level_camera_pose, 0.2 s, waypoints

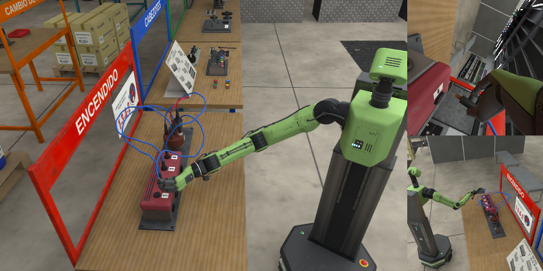R -204 941 954, -96 19 19, -20 -3 -98, 9, tips 18 32 125, 25 58 125, 3 55 127, -13 51 122. Base. Camera 1149, -2 59 81, 100 3 0
R449735489404519519480497402009t500500500i500500500m500500500r500500500 B500500500

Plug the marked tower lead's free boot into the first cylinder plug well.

R445738490402509517483504401000t502534485i495482492m501487494r501499499
